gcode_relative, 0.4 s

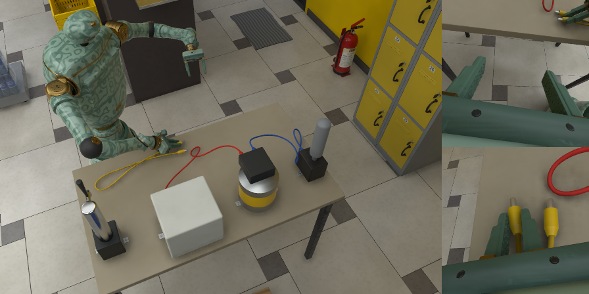R 517 -66 27, 51 64 -58, 78 -62 0, 17. L 471 318 171, 48 -66 -57, -81 -58 0, 78. Base. Camera 1220 -1109 1564, -25 56 -79, 93 37 -3

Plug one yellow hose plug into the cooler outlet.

T1 G91 G1 X-4.6 Y-28.0 Z54.4 A3.1 B-3.3 C-9.5 S0.0
